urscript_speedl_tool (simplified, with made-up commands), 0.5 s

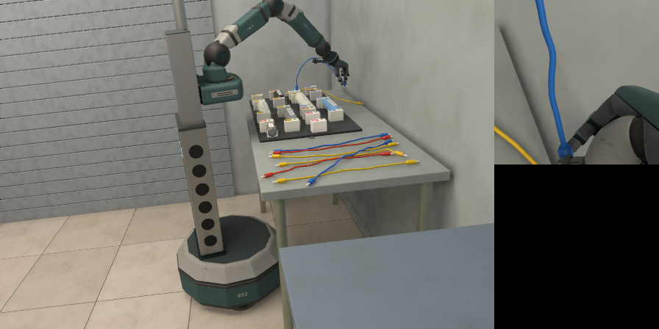R 470 445 2060, 16 99 0, 82 -13 56, 1, tips 15 36 125, 16 60 125, 7 45 63. Base. Camera 1371, -4 39 92, 100 10 0

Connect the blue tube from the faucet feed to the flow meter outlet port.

speedl(in_tool([0.237, 0.043, -0.104, -0.25, 0.77, 0.56]), a=5)
rq_move(255)
set_thumb([0.000, 0.000, 0.000])
set_index([0.000, 0.000, 0.000])
set_middle([0.000, 0.000, 0.000])
set_base([0.000, 0.000, 0.000])
